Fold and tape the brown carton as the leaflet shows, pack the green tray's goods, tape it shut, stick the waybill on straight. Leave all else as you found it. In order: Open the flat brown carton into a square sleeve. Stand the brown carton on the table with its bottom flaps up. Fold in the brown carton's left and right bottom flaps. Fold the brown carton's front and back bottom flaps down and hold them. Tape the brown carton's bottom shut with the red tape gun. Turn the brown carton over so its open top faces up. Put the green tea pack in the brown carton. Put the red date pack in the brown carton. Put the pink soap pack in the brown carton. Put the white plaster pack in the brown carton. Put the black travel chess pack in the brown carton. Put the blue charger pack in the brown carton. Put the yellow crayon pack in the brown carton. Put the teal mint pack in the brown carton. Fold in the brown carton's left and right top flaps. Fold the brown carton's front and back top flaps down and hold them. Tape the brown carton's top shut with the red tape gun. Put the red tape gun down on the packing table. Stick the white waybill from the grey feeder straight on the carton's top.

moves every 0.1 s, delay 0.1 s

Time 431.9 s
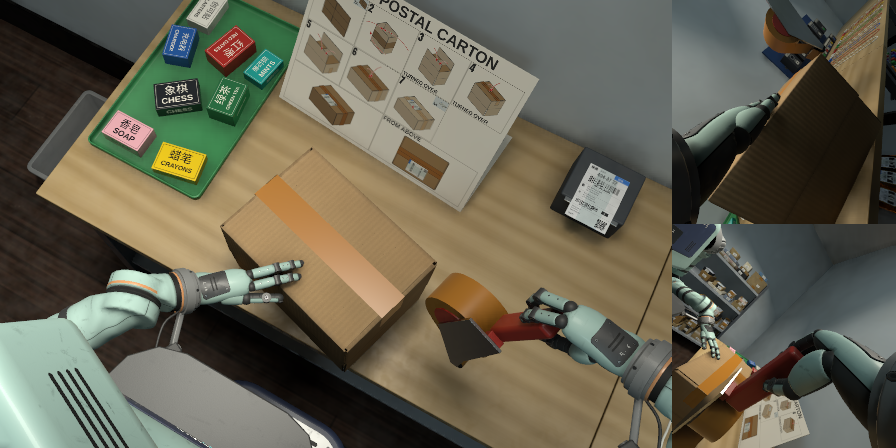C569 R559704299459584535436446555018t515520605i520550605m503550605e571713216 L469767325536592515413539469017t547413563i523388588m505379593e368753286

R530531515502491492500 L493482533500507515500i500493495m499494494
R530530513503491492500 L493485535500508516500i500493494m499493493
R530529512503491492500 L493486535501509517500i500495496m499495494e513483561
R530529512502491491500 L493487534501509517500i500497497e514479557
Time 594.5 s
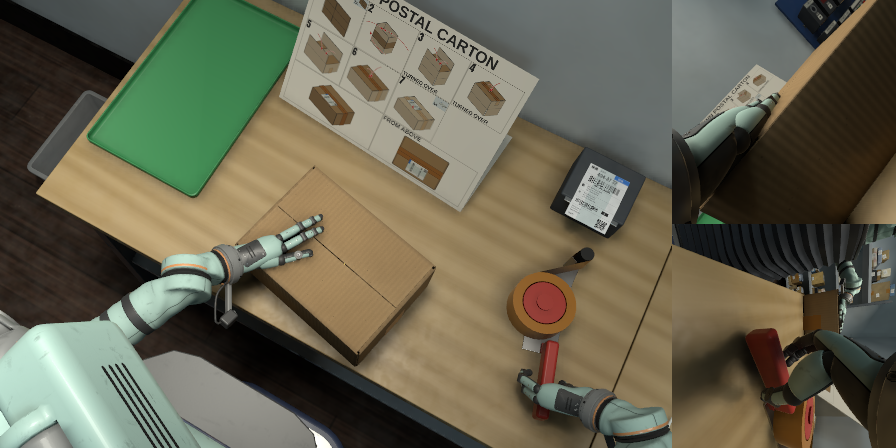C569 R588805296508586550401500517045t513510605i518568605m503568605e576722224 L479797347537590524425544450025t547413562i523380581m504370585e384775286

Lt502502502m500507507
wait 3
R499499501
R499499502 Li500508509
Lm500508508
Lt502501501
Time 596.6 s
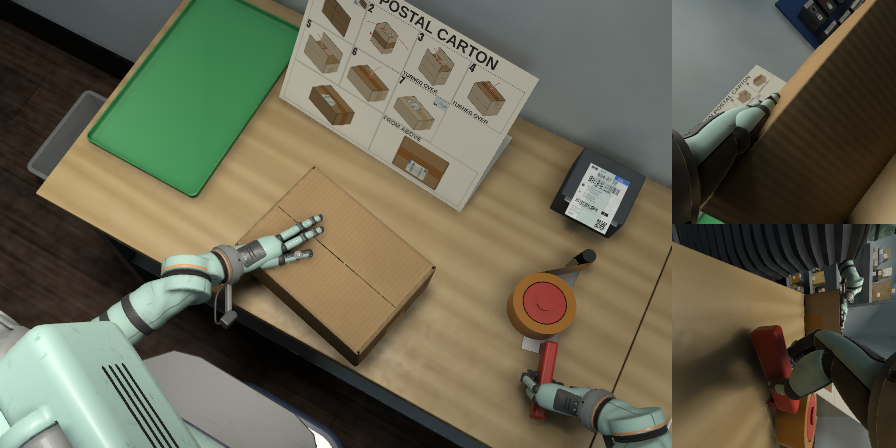C569 R588805296508586550401500517016t513526604i517555604m503554604e576723225 L479797347537590524425544450025t547413562i522379581m504371585e384775286

Lm500508508
Lm500509509
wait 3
Lt501501501
Lm501509509
hold
hold
R496480486499499500500 Li500509507
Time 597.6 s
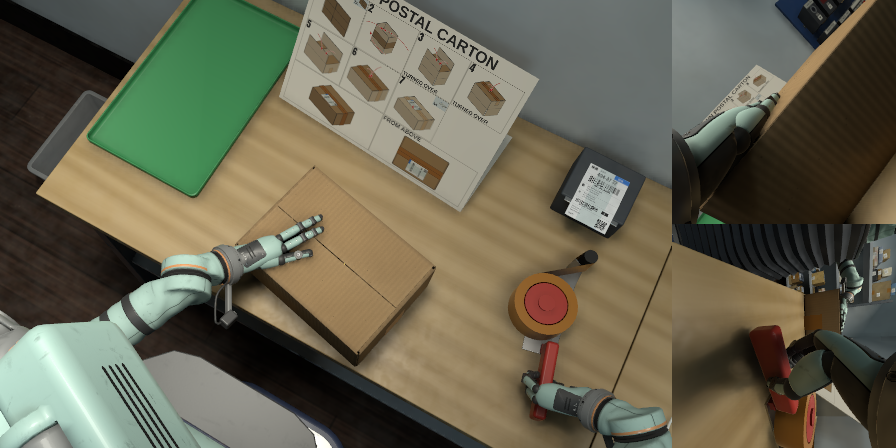C569 R588805296508586550401500517016t514525604i519554605m504553605e576723225 L479797347537590524425544450025t547413562i522379581m504371585e384775286

R492462472498499501500
R490455468497499502500 Lt500501501
R491454471497499503500 Li500507507
R494453480498499503500 Li500506506m500510509
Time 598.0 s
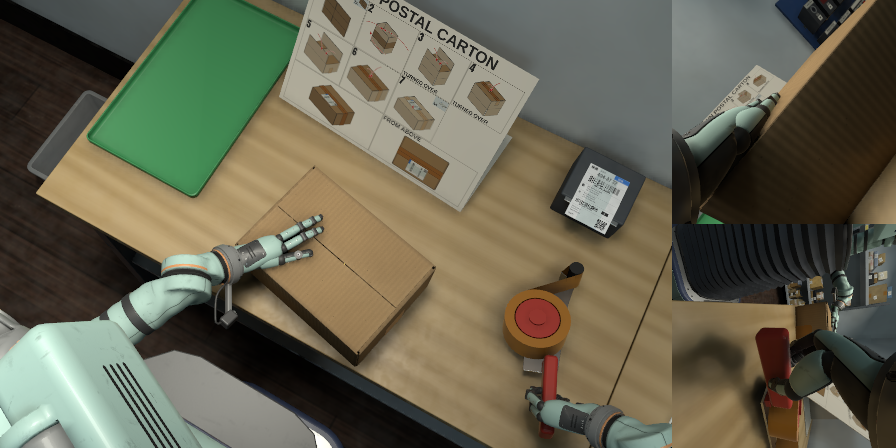C569 R585790285507588546401499516016t511525604i519553605m504555606e577705211 L479797347537590524425544450024t546413562i522380581m504371585e384775286

R497453492498500503500t506523491i498485494m500488494
R502454511497500503500 Li500507507
R506456528497500503500 Lt502501501
R508460538498501503500e507498522 Lm500511510
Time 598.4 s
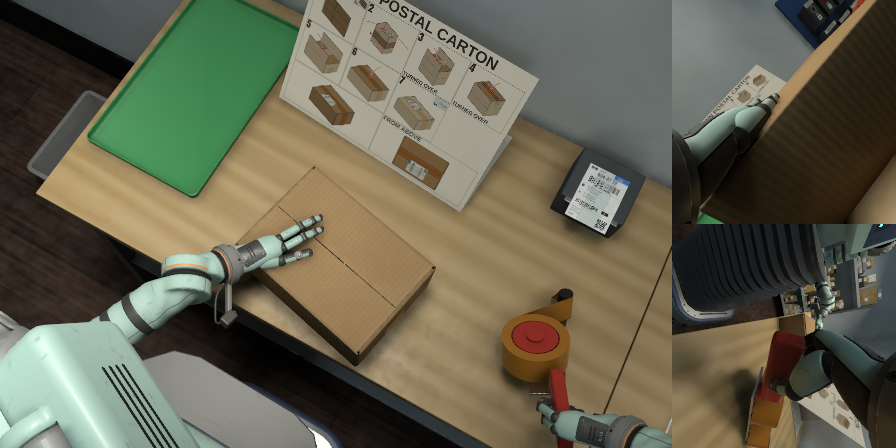C569 R585771284504590542401497516016t511525604i519553605m505556606e577696211 L479797347537590524425544450025t546413562i523380581m504371585e384775286

R509464542498502502500 Lt500501501i500507508
R510468544498502502500 Lt500501501m501511511
R510472546498501502500t506524491 Li500508509
R511476549498501501500 Lt500501501i500509509
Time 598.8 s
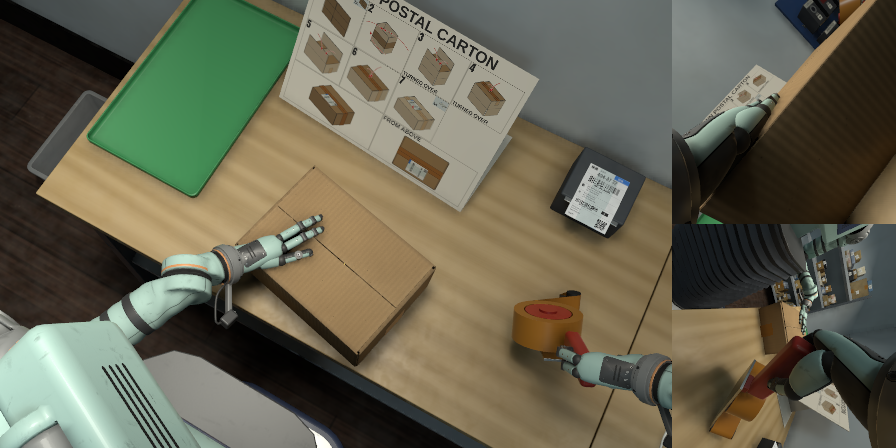C569 R589757303502592538402494518016t512525604i519553605m505555606e580698226 L479797347537590524425544450025t546413562i523379581m504371585e384775286

R511479548498502501500
R508475539 Lt501501501m500510510
R505470528500501500500 Lt502501501
R502478514t500525490m499491495
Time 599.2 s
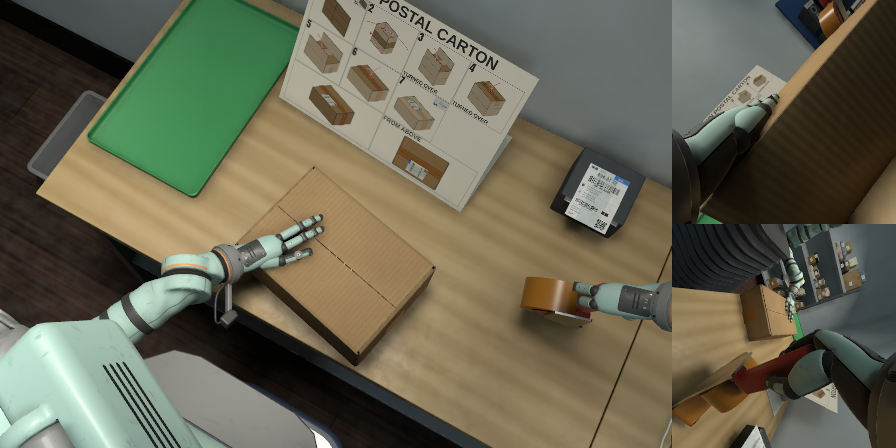C569 R593747321500594535402493520016t517524604i519553605m505553605e579698245 L479797347537590524426544450024t546413563i523380582m504371586e384775286

R500491504
hold
Li499508508
Lt501501501
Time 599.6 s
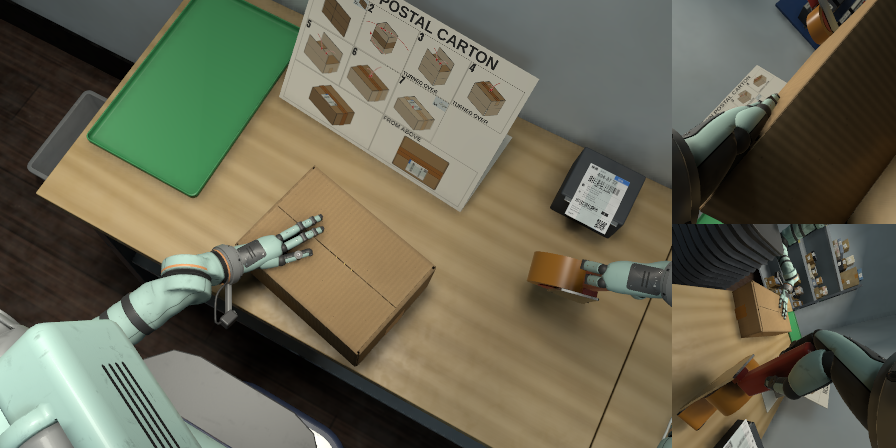C569 R594744324501594535402493521016t516524604i518553605m503553604e579698246 L479797347537590524426544450024t546413563i522380582m504371586e384775286

hold
R489491499499503502500t499525490m501491496
R472480498497507505500 Li500508508
R459473496496510507500
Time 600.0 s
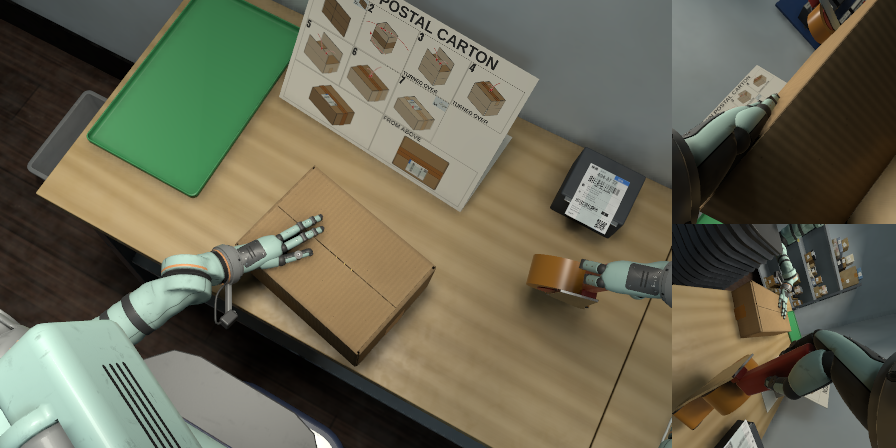C569 R591742323500594533403492524016t516524604i518553605m503553604e580696242 L479797347537590524426544450025t546413563i522380582m504371586e384775286

R455471495495511509500 Lt500500501
R455470495495512510500
R455470496496512509500 Lt501501500
R455470496496511509500 Lt502501500
